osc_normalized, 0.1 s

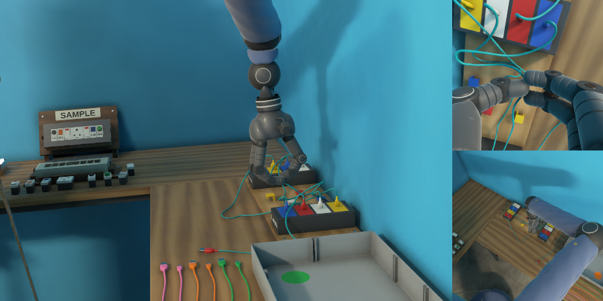R 801 -135 96, 8 -7 -99, -100 -4 -8, 0, tips 0 -9 160, 15 4 161, -15 5 161. Base. Camera 340 -1481 537, 23 94 -24, 97 -25 -6

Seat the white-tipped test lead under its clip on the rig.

[0.035, -0.022, 0.031, -0.002, 0.010, -0.114, 1.00, 0.000, 0.000, 0.000, 0.000, 0.000, 0.000, 0.000, 0.000, 0.000, 0.000, 0.000, 0.000]
